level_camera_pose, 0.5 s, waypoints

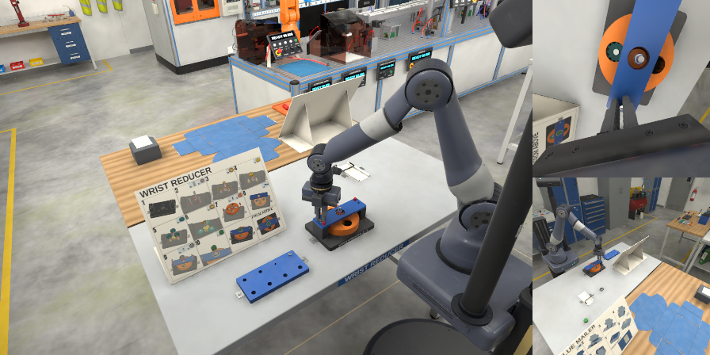R 118 751 862, 1 100 1, 90 0 -43, 9. Base. Camera 834, -4 56 83, 100 8 0
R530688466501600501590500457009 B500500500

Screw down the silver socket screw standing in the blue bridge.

R528688466501600501591499542024
